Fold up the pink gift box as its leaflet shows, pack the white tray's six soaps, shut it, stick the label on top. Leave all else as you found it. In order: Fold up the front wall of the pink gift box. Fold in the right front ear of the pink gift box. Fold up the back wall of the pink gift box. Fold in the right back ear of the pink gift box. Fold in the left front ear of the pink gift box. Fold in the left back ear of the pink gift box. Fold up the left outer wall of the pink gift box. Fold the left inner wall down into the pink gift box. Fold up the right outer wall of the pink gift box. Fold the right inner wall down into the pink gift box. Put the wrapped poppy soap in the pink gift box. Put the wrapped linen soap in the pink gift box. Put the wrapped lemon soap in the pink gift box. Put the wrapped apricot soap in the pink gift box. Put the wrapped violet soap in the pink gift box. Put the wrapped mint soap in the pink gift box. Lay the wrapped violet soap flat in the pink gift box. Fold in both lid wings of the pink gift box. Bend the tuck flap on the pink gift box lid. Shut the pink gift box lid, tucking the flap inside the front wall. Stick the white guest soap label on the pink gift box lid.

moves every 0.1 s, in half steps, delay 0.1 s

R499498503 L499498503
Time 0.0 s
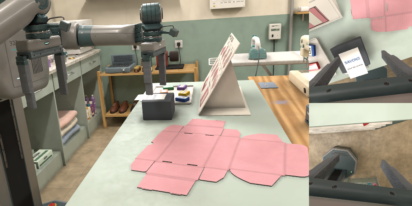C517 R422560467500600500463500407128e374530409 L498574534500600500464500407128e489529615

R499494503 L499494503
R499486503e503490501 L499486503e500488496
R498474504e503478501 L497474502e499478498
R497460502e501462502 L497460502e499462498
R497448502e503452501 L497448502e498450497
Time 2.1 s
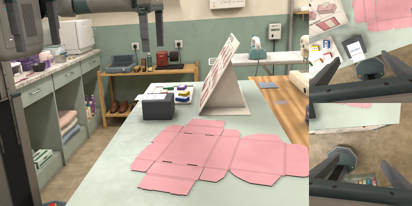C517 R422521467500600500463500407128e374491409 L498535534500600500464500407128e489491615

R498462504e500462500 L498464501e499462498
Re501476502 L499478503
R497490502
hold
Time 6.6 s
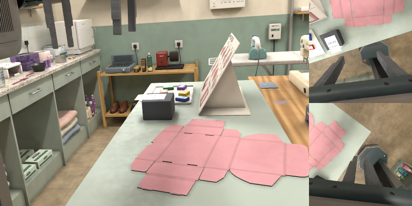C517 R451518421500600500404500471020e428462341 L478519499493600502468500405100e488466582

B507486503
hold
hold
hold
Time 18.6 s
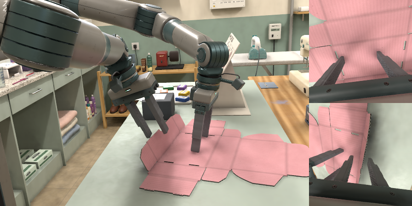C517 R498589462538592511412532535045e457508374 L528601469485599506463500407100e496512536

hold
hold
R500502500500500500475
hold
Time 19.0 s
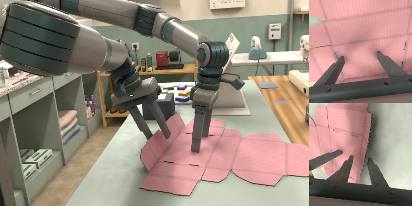C517 R499592461537592511412531535030e456510373 L528601469485599506463500407100e496512536

hold
hold
R500500500500500500480 L492524502
L492510502
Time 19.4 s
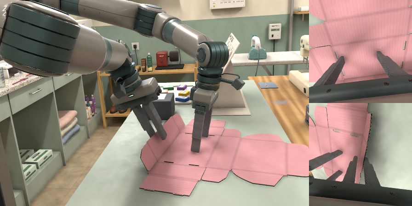C517 R499592461537592511412531535005e456510373 L528601469485599506463500407100e496512536

L492494502
L497484502
L500476500501500502500
R492500498 L500476496
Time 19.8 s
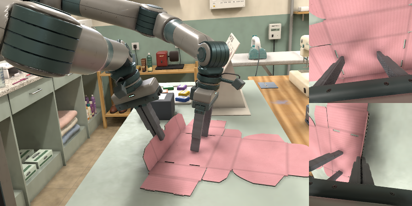C517 R499592461537592511412531535003e456510373 L528600469484599506462500407100e497512536

R484500493500498500500 L489486493
R473500486 L474494488500498500500
R463498478 L463498480
R452498470500498500500 L450500474500496500500e499502491
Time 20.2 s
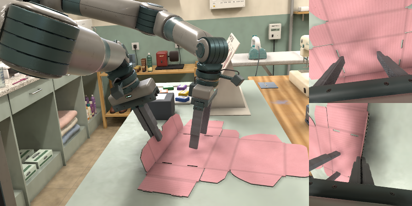C517 R497592460537592512411531534003e455510372 L526598468484599506463500407100e497511536

R442500465500496500500 L441500468
R434500460 L435498464500496500500
R432500459501496502500 L432498464500496500500
R433500458501496502500e465498453 L430498465500496500500
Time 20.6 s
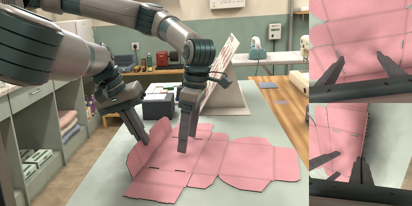C517 R485592452537592512411532532003e449511363 L515598462484599506466500406100e497511535

R437500461 L433500465501496502500
R443500467500496500500 L440500470
R450500471 L450500474498496501500
R464500479 L464504482
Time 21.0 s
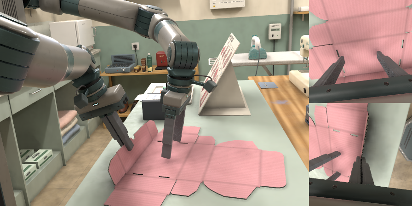C517 R476592447537592513410531531003e444511357 L506598456484598506467501405100e496513533

R475500485 L474510488
L485518495
R492500498 L492524498
L497528502
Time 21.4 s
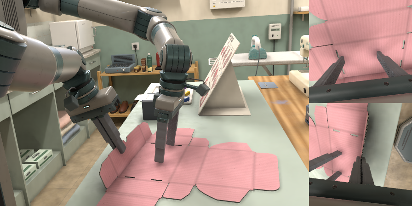C517 R472592444537592513410531530003e441511353 L501600454484599505468500405100e495515532

R497498502500500500528 L498526501
L498526501500500500500
hold
hold
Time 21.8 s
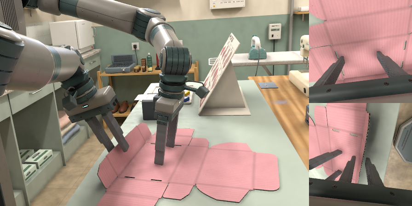C517 R472592444537592513410532530031e441511353 L501601454484599505468500405100e495516531

R502496499
R494472501
R481446500502498503497e506462490
R454446474512498509507e461456442
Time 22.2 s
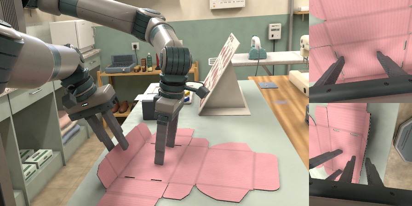C517 R471588445536592514410531530029e441509352 L501601454484599505468500405100e495516531

R433466442526496517490e401454392
R419496415537496522481e346462363
R420518405540494525481e322466366 L498526501
R432542405542494524500e333466395
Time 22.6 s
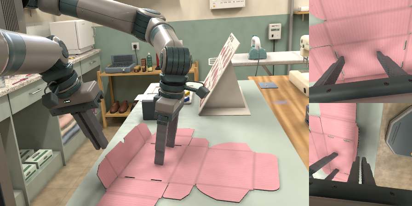C517 R460585435527592528407518531000e428503338 L501601454484599505468500405100e495516531

R450556411538496521500
R475542438527498514500
R490522468
hold
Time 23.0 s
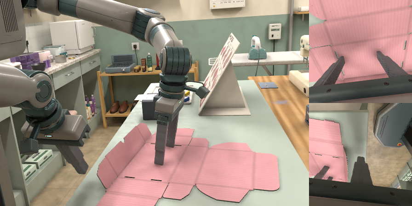C517 R452592421516587547405501531000e402498323 L501601454484599505468500405100e495516531

hold
hold
R524522509500502500500
R549540513
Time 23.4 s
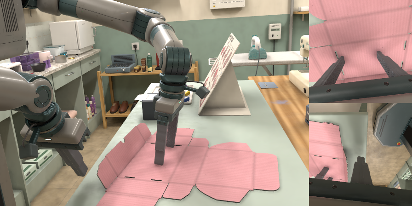C517 R452593420516587547405500531000e402498323 L501601454484599505468500405100e495516531

R569528494
R576500471e533476508
R578478467e533464508
R579474483
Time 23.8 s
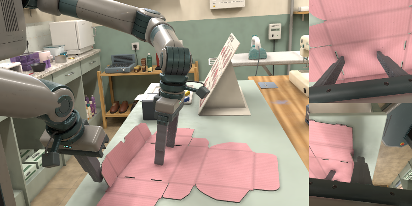C517 R463596419516587547405500531000e408499326 L501601454484599505468500405100e495516531

R575478513
R570484535
R555492549
R538498556
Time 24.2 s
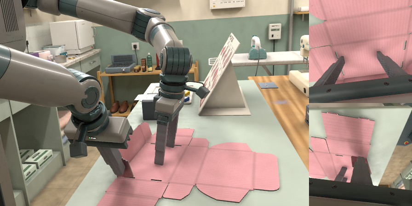C517 R475593421516587547405500531000e416496329 L501601454484599505468500405100e495516531

R521506559e550510533
R508512560
R495516559
R487518549
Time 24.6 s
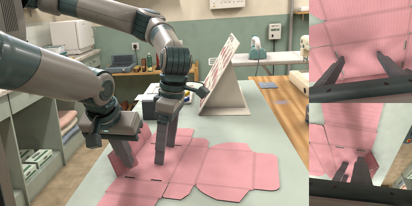C517 R479594431516587547405500531000e425498335 L501601454484599505468500405100e495516531

R499508505
R512498458 L498524501
R501490416 L498508501
R481486402501500502514e434470451 L497492502500500496500
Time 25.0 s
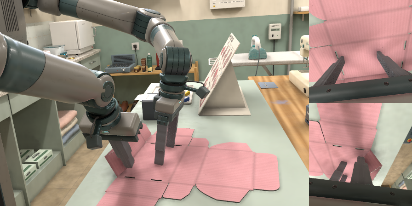C517 R479595430516587547405500532000e427500336 L501601454484599505468500405100e495516531

R491474403499502503509e441460456 L495488503492500475500
R518458410496504505500 L491486505483500447500e507482551
R546450421492508507525 L488486507477500430500e510470552
R574458440484512512500 L486490508473500423500e505482536
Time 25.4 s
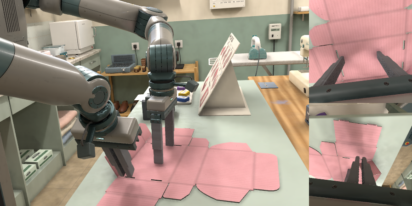C517 R480591413515587546406499533008e417493329 L501600454503600500469501405100e496514536

R595470453478518518500 L486492504472502421500e497508518
R612484468474522523530 L487496501471502420500e488534500
R620492482473524521500 L490494499472500419500e479560484
R622496495470526520531 L490492499471500420500e470576476
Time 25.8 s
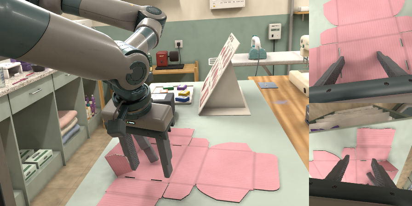C517 R496586405509593534410493543069e426487334 L499599455548586485469501405100e496514541

R631502508467528519500 L487498498479500441500
R637510523465530519516 L491508501
R630526530469526514500 L498516501
R617544528474520511500 L501520502498500497500
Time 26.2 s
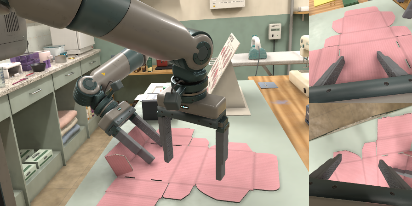C517 R519587406501599516420492559114e448485353 L497599454573565476469500405100e491525537

R597554522481514507500 L499524503
R562540514488508503500 L498526504
R529522506
R509508499496502498500
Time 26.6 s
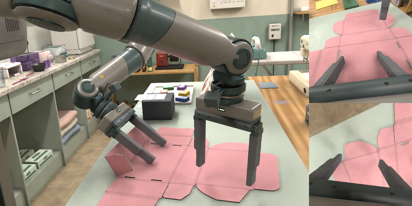C517 R534594409497600506425494566114e462493378 L498599454575562475469500405100e490527537

hold
hold
R502522499499500498500
R503540498
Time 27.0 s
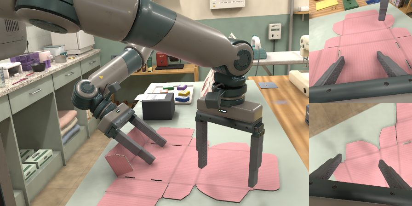C517 R535595409498600505425495566114e463494380 L498599454575561475469500405100e490527537

R502548499
R500538500
R495522503
R489510504499498498495
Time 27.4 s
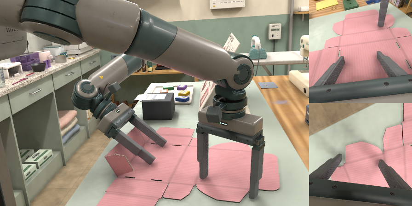C517 R536602409499600505425496566115e463499382 L498599454575561475469500405100e490527537

R486506504
R484504505501500502500
R488498503
R489492502
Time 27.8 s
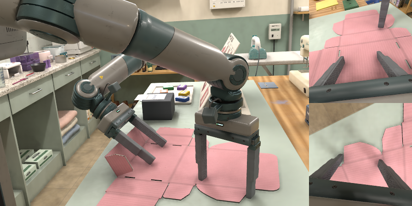C517 R534602409500600504425497566110e462498380 L498599454575561475469500405100e490527537

R494490501502500503500
hold
hold
hold
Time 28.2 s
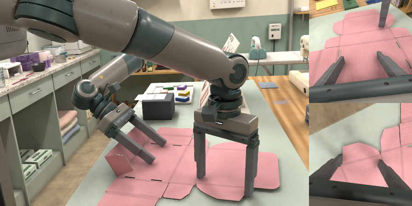C517 R534601409499600505425496565110e462497379 L498599454575561475469500405100e490527537

hold
R497492502500500504500
R494484501498500508500
R492476502492502514500
R493472504485502518500
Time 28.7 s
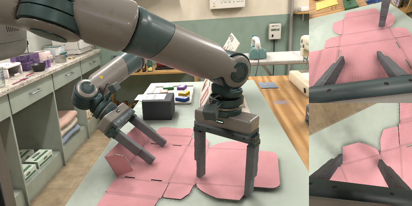C517 R533600409497600505424495565110e463497380 L498599454575561475469500405100e490527537

R493472504480500521500
R493472504480494521500
R487466498487482517500
R483458491494468510500
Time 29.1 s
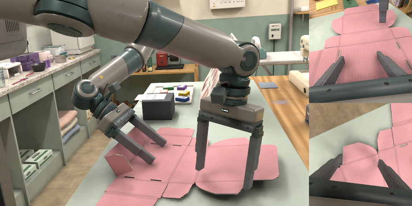C517 R533596409486599495425493566109e467496391 L498599454575561475469500405100e490527537

R479448484503460505500
R476444484510456501500
R471436487515462498500
R467434492516468495500e475442422
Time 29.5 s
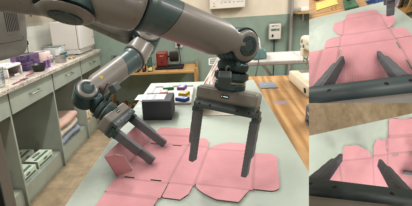C517 R529588408483598491413490548109e466490387 L498599454575561475469500405100e490527537

R461430500514478496500e470440427
R454428509512486497500e468440435
R444430515511492496500
R437434519510498494500
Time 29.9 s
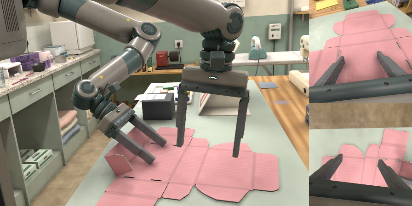C517 R523576407487599497406489533109e461479373 L498599454575561475469500405100e490527537

R425440523509500492500
R419448528506502490500
R411462530501502490500
R407478532499500491500
